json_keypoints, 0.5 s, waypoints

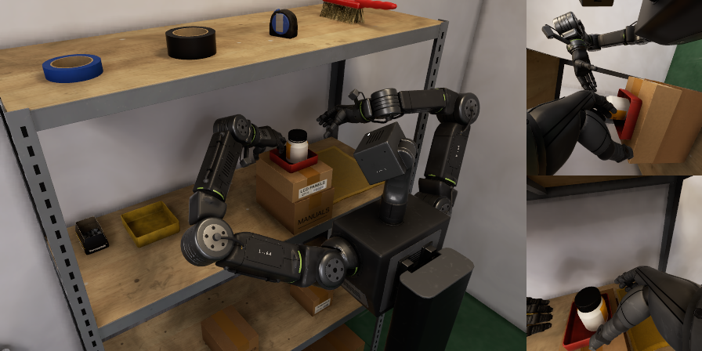R 353 -22 312, 38 64 -67, 86 -51 0, 81, tips 13 -11 103, 18 89 104, 3 90 106, -11 90 102, -24 88 86. L 392 148 260, 47 -31 -83, 28 94 -20, 59, tips 12 -4 105, 18 -76 106, 4 -75 106, -10 -76 103, -24 -77 91. Camera -482 768 853, 70 -48 -53, -57 -82 0
{"right": {"points": [307.4, -98.3, 392.6, 309.9, 3.9, 312.2, 396.3, -47.6, 312.1], "thumb": [12.7, -10.8, 103.1], "index": [17.7, 89.4, 104.1], "middle": [3.1, 89.6, 105.5], "ring": [-10.8, 89.9, 102.2], "little": [-23.7, 87.7, 85.8]}, "left": {"points": [336.1, 185.1, 359.6, 402.8, 184.6, 252.3, 381.1, 110.6, 268.1], "thumb": [12.3, -4.2, 104.6], "index": [17.7, -75.7, 106.0], "middle": [3.5, -75.3, 105.6], "ring": [-10.4, -75.5, 102.8], "little": [-23.9, -77.4, 90.9]}}

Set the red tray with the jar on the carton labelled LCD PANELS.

{"right": {"points": [307.5, -97.9, 392.6, 310.2, 4.2, 312.1, 396.1, -47.1, 312.1], "thumb": [12.6, -10.8, 103.4], "index": [17.4, 88.9, 104.9], "middle": [3.1, 90.2, 105.3], "ring": [-10.8, 89.8, 102.2], "little": [-23.1, 87.6, 85.8]}, "left": {"points": [323.4, 234.6, 371.8, 391.9, 242.0, 262.8, 366.0, 153.1, 281.4], "thumb": [12.4, 4.3, 104.4], "index": [17.7, -83.0, 105.8], "middle": [3.5, -82.8, 105.5], "ring": [-10.4, -83.5, 101.7], "little": [-23.4, -83.9, 87.9]}}
